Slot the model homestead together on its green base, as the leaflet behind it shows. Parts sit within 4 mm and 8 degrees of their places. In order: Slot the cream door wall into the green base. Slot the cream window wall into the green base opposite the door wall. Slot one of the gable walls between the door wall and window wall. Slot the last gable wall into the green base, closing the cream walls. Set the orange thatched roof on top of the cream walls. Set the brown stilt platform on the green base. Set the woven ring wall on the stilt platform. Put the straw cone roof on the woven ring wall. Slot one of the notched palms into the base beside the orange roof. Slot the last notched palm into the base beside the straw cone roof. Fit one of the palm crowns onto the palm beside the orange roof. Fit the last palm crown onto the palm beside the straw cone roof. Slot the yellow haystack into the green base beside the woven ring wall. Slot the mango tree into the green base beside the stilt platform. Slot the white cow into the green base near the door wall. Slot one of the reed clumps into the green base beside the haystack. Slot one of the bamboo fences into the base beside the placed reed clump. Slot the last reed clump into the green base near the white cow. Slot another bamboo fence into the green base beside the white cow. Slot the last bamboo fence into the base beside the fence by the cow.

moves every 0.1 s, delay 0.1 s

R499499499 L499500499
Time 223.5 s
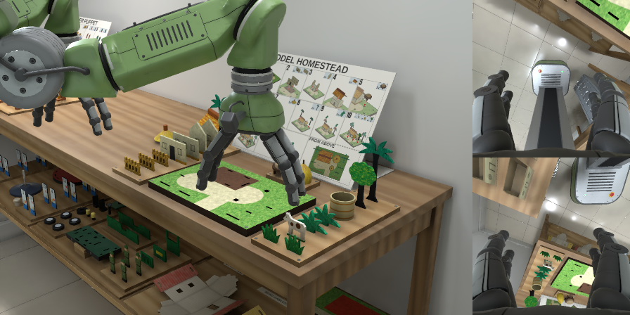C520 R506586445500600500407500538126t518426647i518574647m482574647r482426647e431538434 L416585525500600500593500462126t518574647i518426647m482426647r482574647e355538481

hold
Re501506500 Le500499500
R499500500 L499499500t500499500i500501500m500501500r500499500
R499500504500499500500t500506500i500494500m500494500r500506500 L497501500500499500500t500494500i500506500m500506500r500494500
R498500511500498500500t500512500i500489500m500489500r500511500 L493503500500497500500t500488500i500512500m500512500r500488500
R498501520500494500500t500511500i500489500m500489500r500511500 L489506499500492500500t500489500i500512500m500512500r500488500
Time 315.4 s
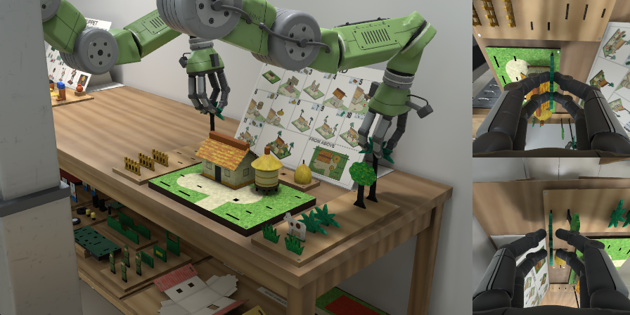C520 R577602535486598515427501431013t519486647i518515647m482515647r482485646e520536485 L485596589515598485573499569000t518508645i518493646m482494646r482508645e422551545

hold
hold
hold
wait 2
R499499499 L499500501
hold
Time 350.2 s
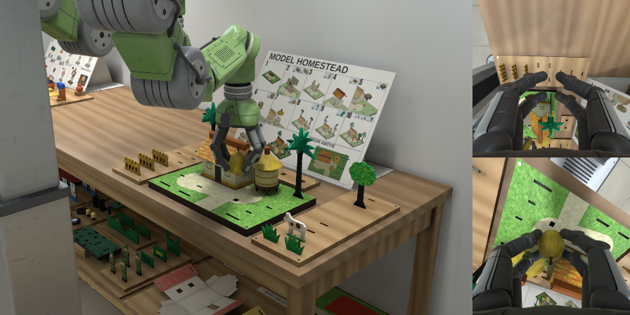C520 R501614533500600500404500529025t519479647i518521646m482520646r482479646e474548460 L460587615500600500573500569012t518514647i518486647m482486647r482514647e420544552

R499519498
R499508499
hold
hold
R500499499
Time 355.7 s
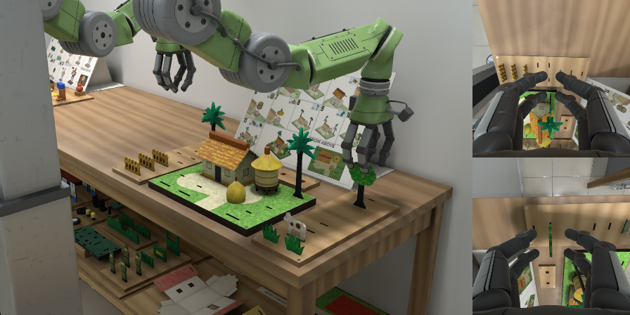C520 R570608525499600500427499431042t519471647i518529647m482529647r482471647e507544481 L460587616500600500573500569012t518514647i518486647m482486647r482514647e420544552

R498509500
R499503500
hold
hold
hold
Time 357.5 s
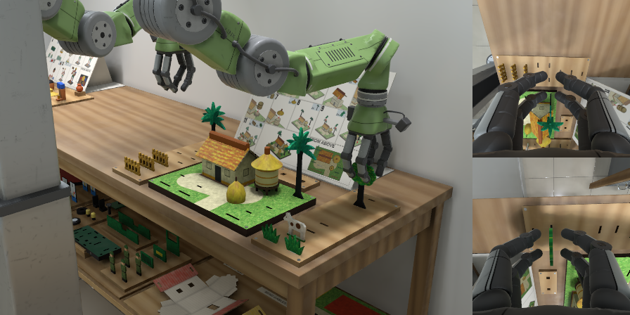C520 R570612525501600500427500432030t519477647i518523647m482523647r482477647e506546481 L460587616500600500573500569012t518514647i518486647m482486647r482514647e420544552

Rt500505500i500495500m500495500r500505500
R499499499t500505500i500495500m500495500r500505500
Rt500505500i500495500m500495500r500505500
Rt500505500i500495500m500495500r500506500
Rt500505500i500495500m500495500r500506500
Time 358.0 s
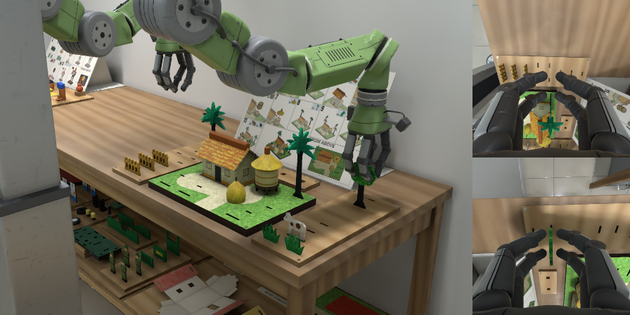C520 R570612525501600500427500432013t519486647i518515647m482515647r482485647e506546481 L460587616500600500573500569012t518514647i518486647m482486647r482514647e420544552

Rt500505500i500495500m500495500r500506500
Rt500505500i500495500m500495500r500506500
Rt500505500i500495500m500495500r500506500
Rt500501500i500499500m500497500r500503500
R499498499t500510495i500485493m500485493r500514493
R499493499t500519489i500472483m500472483r500527483
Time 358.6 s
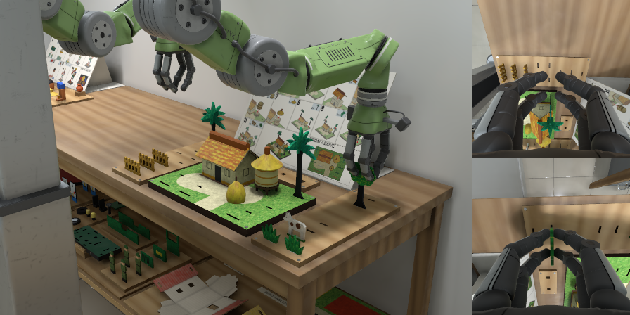C520 R570612525501600500427500432002t519492647i518510648m482510648r482492648e506546481 L460587616500600500573500569012t518514647i518486647m482486647r482514647e420544552

R497487498t500526483i500463474m500464474r500536473
R486486493t500525484i500464475m500465475r500535475
R474487488i500465476m500465476
R461487482t499523485r500534476e469511480
R453484479
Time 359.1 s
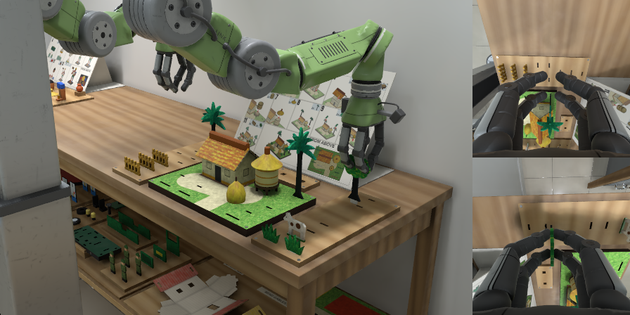C520 R564607523501600500427501432000t519494646i518509646m482508646r482494646e501547477 L460587616500600500573500569012t518514647i518486647m482486647r482514647e420544552

R448483481
R448483485
R447486493
R446490501
R450500509
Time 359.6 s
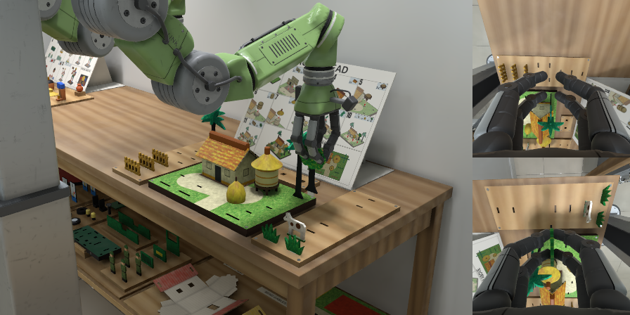C520 R538598515502600500427502432000t518494645i518508646m482508646r482494646e480549464 L460587616500600500573500569012t518514647i518486647m482486647r482514647e420544552

R458510514
R473519512
R486522507
R495517502
R498508500
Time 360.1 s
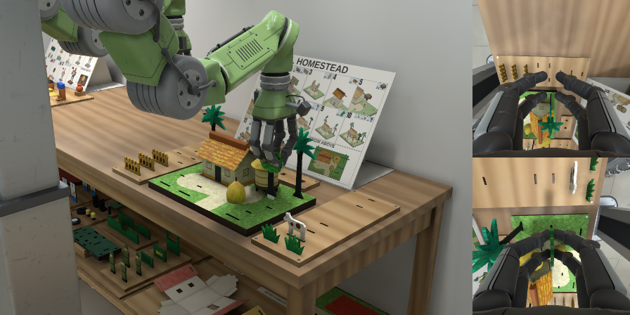C520 R520604520501600499427500432000t518494645i518508646m482508646r482494646e474550458 L460587616500600500573500569012t518514647i518486647m482486647r482514647e420544552

R499503499
hold
hold
hold
R500502500500499501500
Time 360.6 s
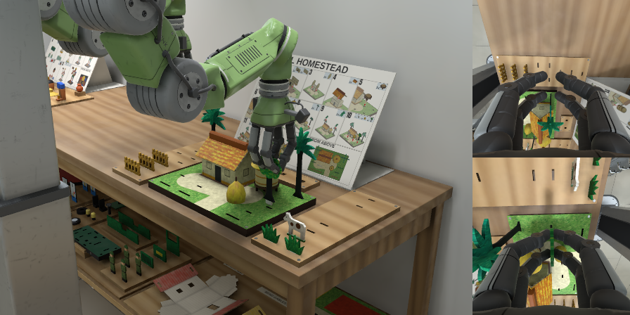C520 R519607520501600500427500432000t518494645i518508646m482508646r482494646e474551458 L460587616500600500573500569012t518514647i518486647m482486647r482514647e420544552

R501504500500499502500
R501504499
R500503499
R500503499500500500500
R499503500
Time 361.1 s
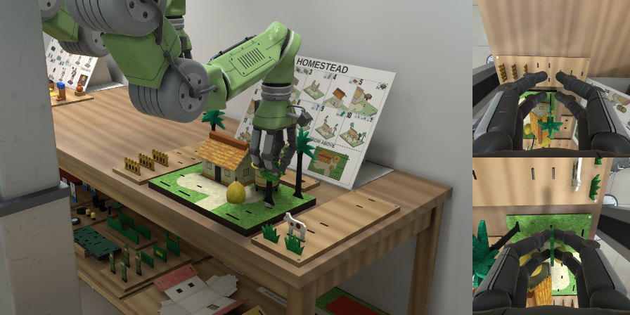C520 R520608520499600500428499431000t518494645i518508646m482508646r482494646e474551459 L460587616500600500573500569012t518514647i518486647m482486647r482514647e420544552

R499503500
R499504499
R500505499
R500505499
hold
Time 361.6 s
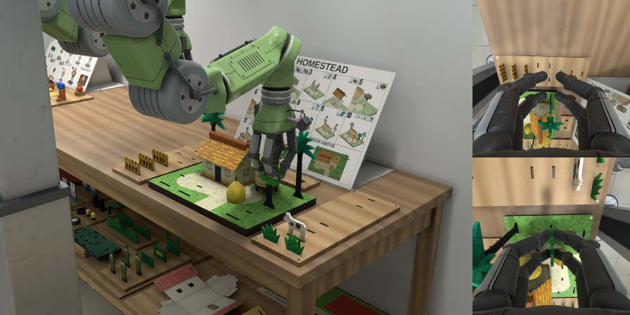C520 R520610521499600500428499431000t518494645i518508646m482508646r482494646e474552459 L460587616500600500573500569012t518514647i518486647m482486647r482514647e420544552

hold
Rt500518490i500472484m500472484r500527484
Rt500506497i500490496m500490496r500510496
Rt500499500i500501500m500501500r500499500
Rt500499500
Rt500499500i500501500m500501500r500499500
Rt500498500i500501500m500501500r500499500
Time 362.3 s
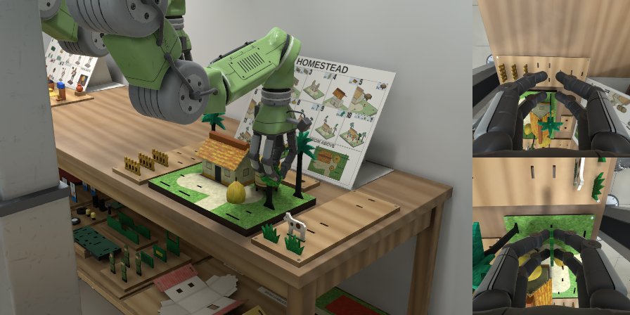C520 R520611521499600500428499431003t519492646i518510646m482510646r482491647e474552459 L460587616500600500573500569012t518514647i518486647m482486647r482514647e420544552

Rt500497499i500503499m500503499r500497499
Rt500497499i500503499m500503499r500497499
Rt500498500i500502500m500502500r500496500
Rt500498501m500502501
R499498499t500498501i500501501
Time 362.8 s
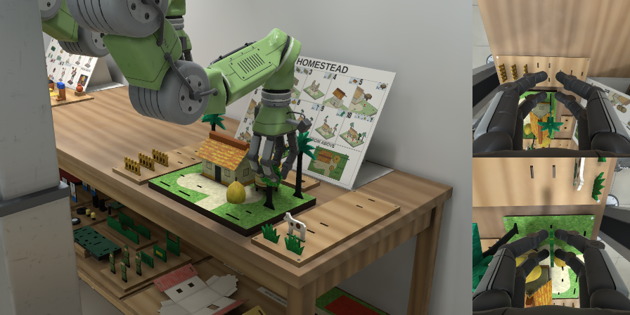C520 R520611521499600500428499431008t519489645i518513645m482513646r482489646e474552459 L460587616500600500573500569012t518514647i518486647m482486647r482514647e420544552

R499490499t500498501
R500481499r500499500
R502475497
R505473494
R512477489501500501500
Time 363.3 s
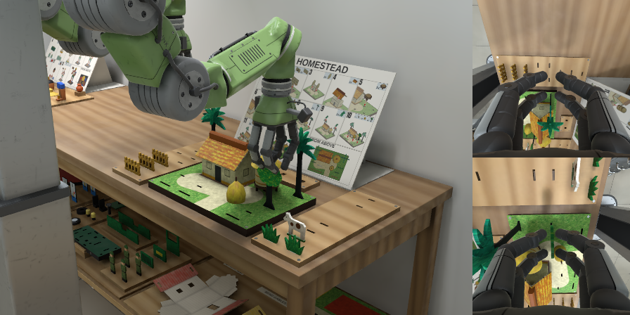C520 R520605520499600500428499431012t519486646i518514646m482514647r482486646e474550459 L460587616500600500573500569012t518514647i518486647m482486647r482514647e420544552

R522485487502500502500
R535498487503500503500
R545510489504501503500
R548517491504501502500
R546519492503500502500
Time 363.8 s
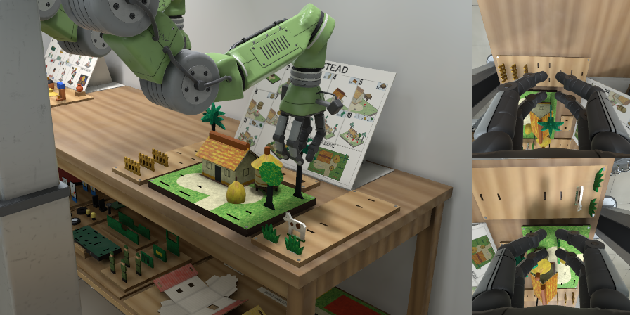C520 R535600515495600504427499431012t519486647i518514646m482514647r482486646e480549463 L459587616500600500573500569012t518514647i518486647m482486647r482514647e420544552

R536515493502500501500
R524510495
R511505497
hold
hold
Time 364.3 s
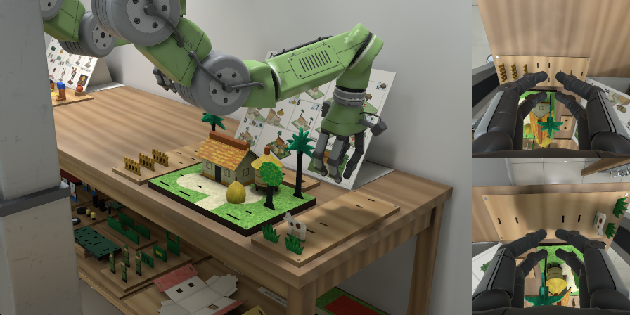C520 R551607512492599508427499431012t519486647i518514646m482514647r482486646e490550467 L460587616500600500573500569012t518514647i518486647m482486647r482514647e420544552

hold
hold
hold
R500500500
R500500500
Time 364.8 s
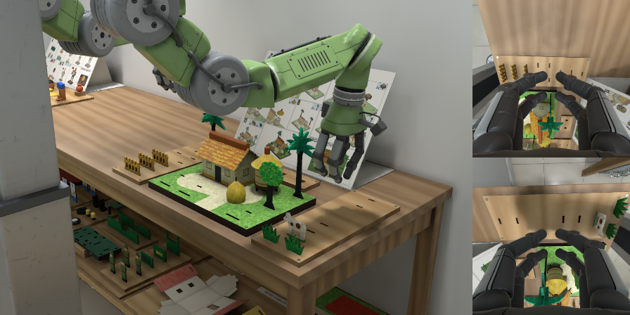C520 R551607512493599508427500432012t519486647i518514646m482514647r482486646e490550467 L460587616500600500573500569012t518514647i518486647m482486647r482514647e420544552

hold
hold
B499500500
B491500500
B476500500
B461500500
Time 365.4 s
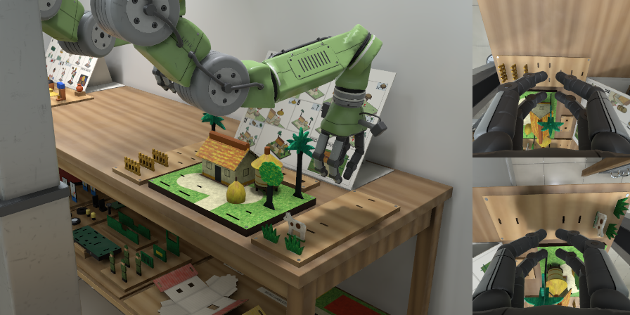C520 R551608512492599507427500432012t519486647i518514646m482514647r482486646e489550467 L459588615500600499573500569012t518514647i518486647m482486647r482514647e419544551

B451500500
B448500500
B453500500
B465500500
B481500500
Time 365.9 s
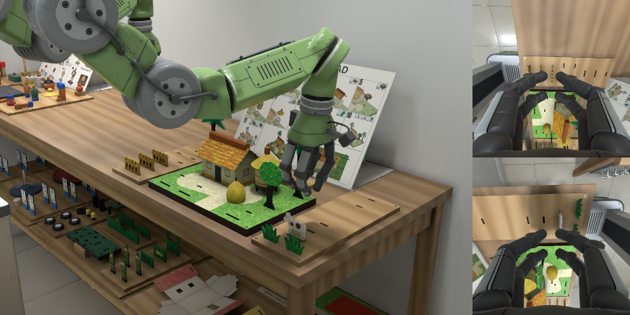C520 R531606493493599508427501432012t519486647i518514646m482514647r482486646e471550450 L439586597501600500573499569012t518514647i518486647m482486647r482514647e401544534

hold
hold
hold
hold
R495497495
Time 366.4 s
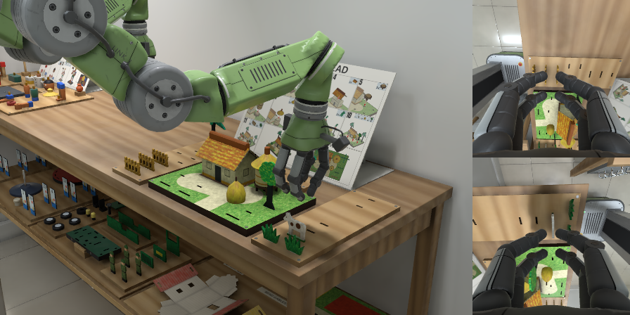C520 R530608492492599507427500432012t519486647i518514646m482514647r482486646e468550447 L439588596500600499573501569012t518514647i518486647m482486647r482514647e398544532

hold
hold
hold
hold
R501502501
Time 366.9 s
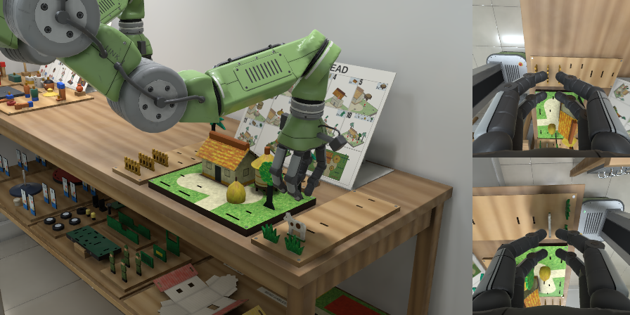C520 R529607491493599508427500432012t519486647i518514646m482514647r482486646e468550447 L437587594500600500573500569012t518514647i518486647m482486647r482514647e398544532

R499509499
R498518498
R498528498
R499533499
R500527500
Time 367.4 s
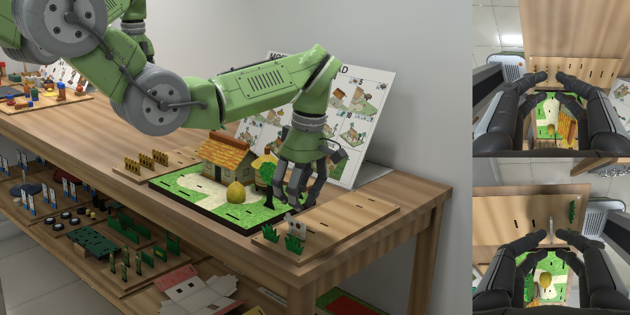C520 R529615492492599507427499432012t519486647i518514646m482514647r482486646e468552447 L438587595500600500573500569012t518514647i518486647m482486647r482514647e398544532

R500518500
R499509499
R499502499
hold
hold
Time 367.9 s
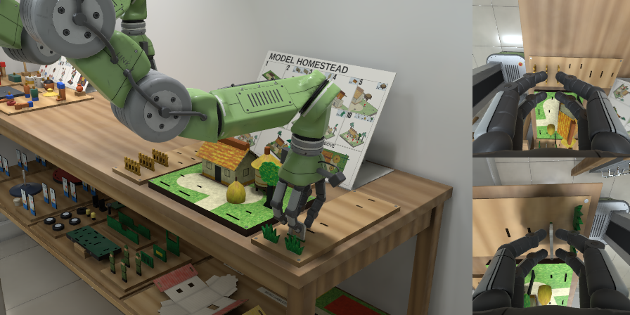C520 R530624492492599507427500432012t519486647i518514646m482514647r482486646e468554447 L438587595500600500573500569012t518514647i518486647m482486647r482514647e398544532

L499499499
hold
Rt500505500i500495500m500495500r500504500
hold
R499499499501501499500t500505500i500495500m500495500r500504500
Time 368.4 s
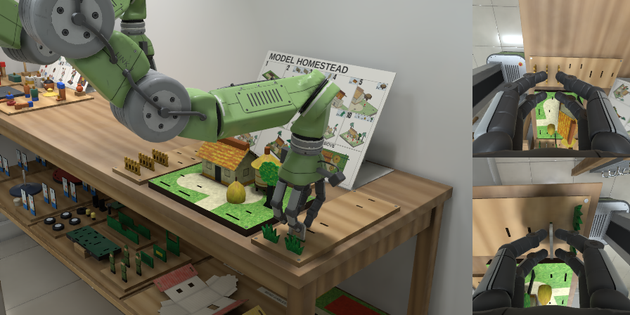C520 R530624492493599508427500432008t519488647i518512647m482512647r482487646e468554447 L438587595500600500573500569012t518514647i518486647m482486647r482514647e398544532

Rt500505500i500495500m500495500r500504500
R499500499500500500500t500503500i500498500m500495500r500504500
Rt500501500m500498500r500501500
R499496499t500510494i500484492m500485492r500514493
R499490499t500520489i500471483m500472483r500527484
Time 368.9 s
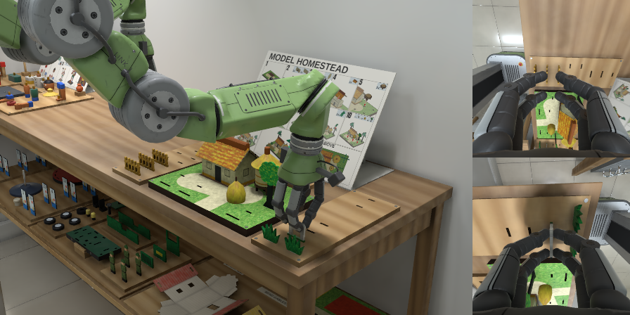C520 R529624492493599508427500432002t519491647i518510647m482509648r482490647e468554447 L438587595500600500573500569012t518514647i518486647m482486647r482514647e398544532

R495487504t500526483i500463475m500464474r500536476
R486488512500500499500i500465476m500465476r500534477
R475490520501500499500
R466489528502500498500t500524485i500465476
R461489532503500498500
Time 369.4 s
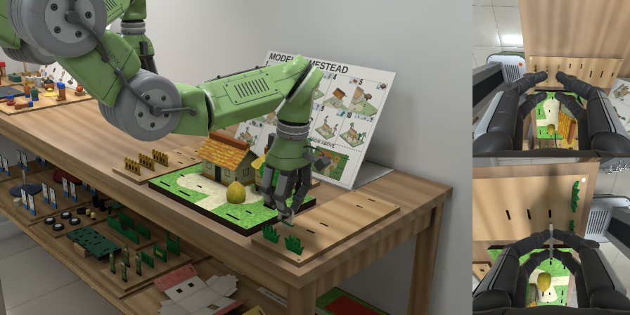C520 R522618498495599509427502432000t519494645i518508646m482507646r482492645e464553446 L438587595500600500573500569012t518514647i518486647m482486647r482514647e398544532

R459489534503500497500
R460490535504500497500
R460491535504500497500
R461493535504500497500
R461496536505500497500
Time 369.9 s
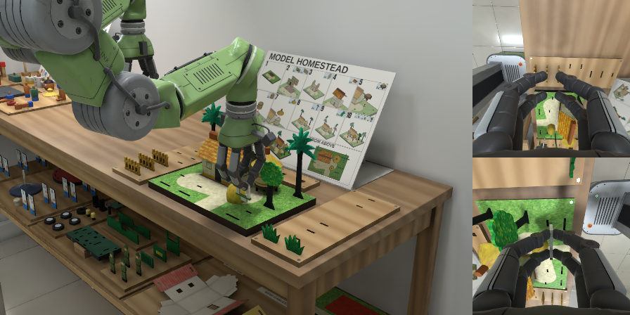C520 R501613517501599514427511432000t519494646i518508646m482507646r482492645e457553444 L438587595500600500573500569012t518514647i518486647m482486647r482514647e398544532

R463499538505500497500
R465502540504500497500
R468506541503499497500
R471509542503499498500
R477509537503500499500
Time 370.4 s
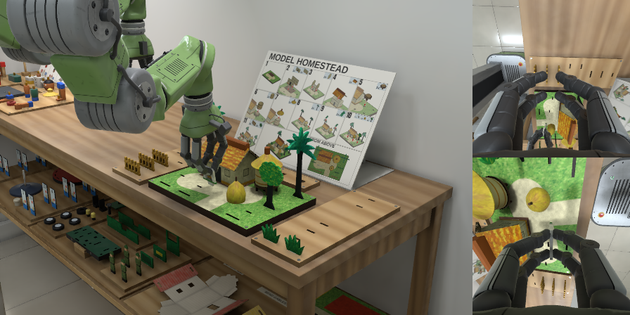C520 R482614539508598520428519433000t519494646i518508646m482507646r482492645e456553450 L438587595500600500573500569012t518514647i518486647m482486647r482514647e398544532

R484508527
R491507516
R497505506
R499503499
hold
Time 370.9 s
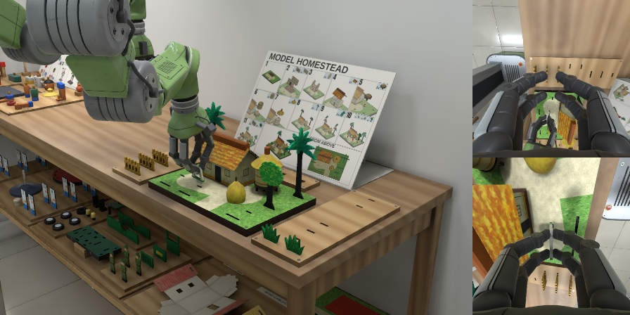C520 R476618549508597522428521433000t519494646i518508646m482507646r482492645e456553460 L438587595500600500573500569012t518514647i518486647m482486647r482514647e398544532

hold
hold
hold
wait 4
R500501498499498500500
R500503498498497501500
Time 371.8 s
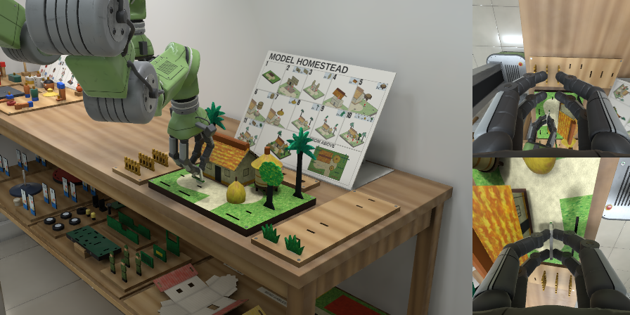C520 R476618549508597522429521433000t519494646i518508646m482507646r482492645e456553460 L438587595500600500573500569012t518514647i518486647m482486647r482514647e398544532

R500503499
R500503498
R500503498
R501503499
R502503501
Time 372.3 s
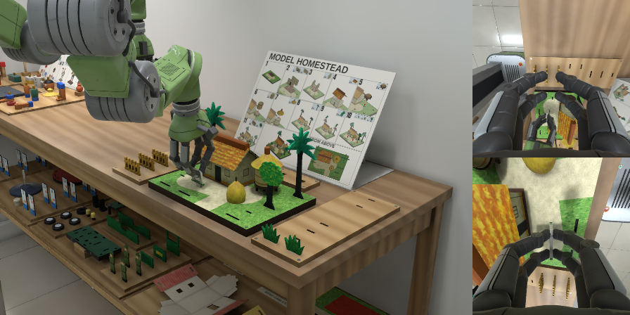C520 R476620549507598520430519431000t519494646i518508646m482507646r482492645e456553461 L438587595500600500573500569012t518514647i518486647m482486647r482514647e398544532

R503503502
R503504502
R503504502
hold
hold
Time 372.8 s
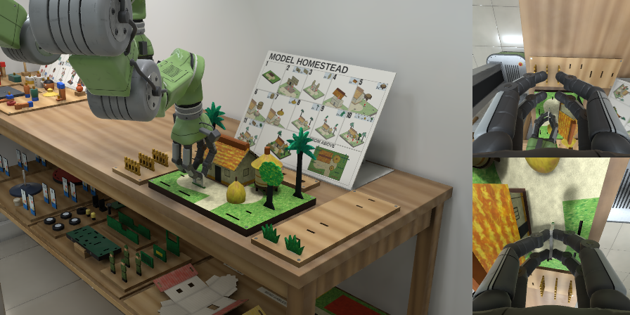C520 R478622550506598520430519431000t519493646i518508646m482506646r482492645e457552462 L437587595500600500573500569012t518514647i518486647m482486647r482514647e398544532

hold
Rt500518490i500472484m500473484r500527485
Rt500506497i500490496m500490496r500510496
Rt500499500i500501500m500501500r500499500
hold
Rt500499499i500502500m500502500r500499499
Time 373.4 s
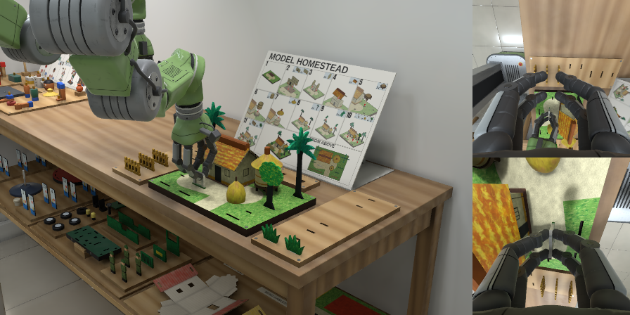C520 R478622550506598520430519431001t519491646i518508646m482507646r482490646e457552463 L438587595500600500573500569012t518514647i518486647m482486647r482514647e398544532

Rt500499499i500502500m500502500r500499499
Rt500497500i500503500m500503500r500497500
Ri500503500m500503500
Rm500503500
Rt500498500m500503500
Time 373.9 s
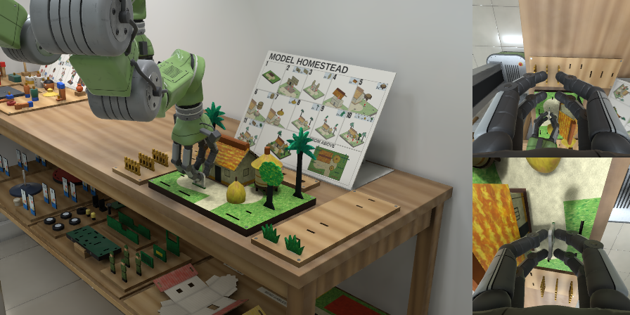C520 R478622550507598520430519431009t519488646i518513646m482511646r482487646e457553462 L438587595500600500573500569012t518514647i518486647m482486647r482514647e398544532

R500498499i500501500
R500492498
R500485497
R503485491
R507489483500500501500i500501500
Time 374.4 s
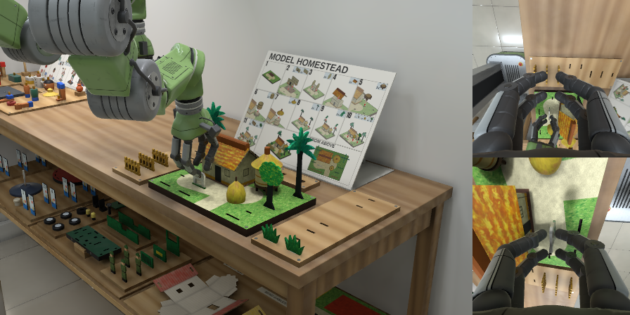C520 R478618550507598521430519431011t519486646i518514646m482514646r482487646e457552462 L438587595500600500573500569012t518514647i518486647m482486647r482514647e398544532

R513492471499500502500t500499501r500499501
R520493461499500503500
R525495456499500504500
R528497455498500505500
R529501456498500506500
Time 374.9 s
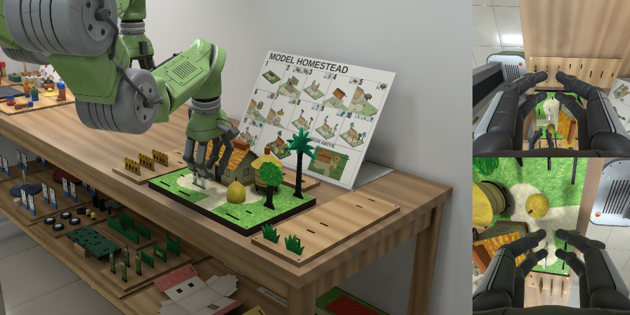C520 R488615532501598519429515431013t519485647i518515646m482514646r482485647e456553450 L438587595500600500573500569012t518514647i518486647m482486647r482514647e398544532

R530504457498501507500
R530506457498501507500
R530507457497500506500
R529508457497500505500
R528508457498501504500
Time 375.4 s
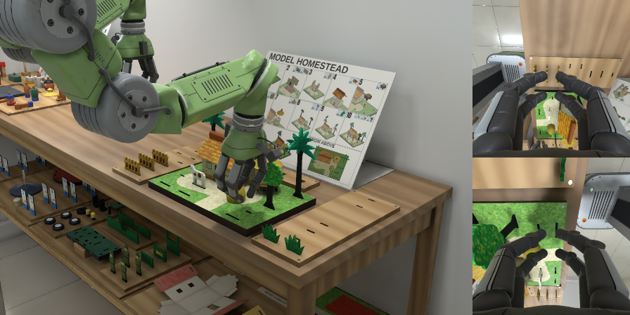C520 R503618509489598516428503431013t519485647i518515646m482514646r482485647e457553443 L438587595500600500573500569012t518514647i518486647m482486647r482514647e398544532

R525507460
R521507466499500501500
R513511479
R506515490
R501515497
